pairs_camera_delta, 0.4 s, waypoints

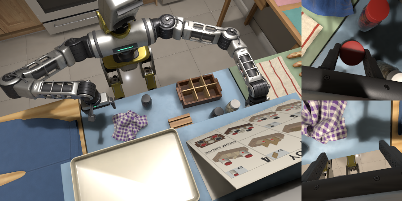R -233 44 935, 4 39 92, -96 27 -7, 110. L 495 87 933, 31 64 70, -75 62 -23, 47. Base. Camera 1849, -4 -39 -92

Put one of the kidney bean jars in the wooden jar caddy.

R: position x=+0 y=+0 z=+0 | L: position x=-17 y=-142 z=-49 rotation rx=+0.5 ry=+5.8 rz=+13.5 grip=-10 | base forward=+0 left=+0 turn_left=+0.0
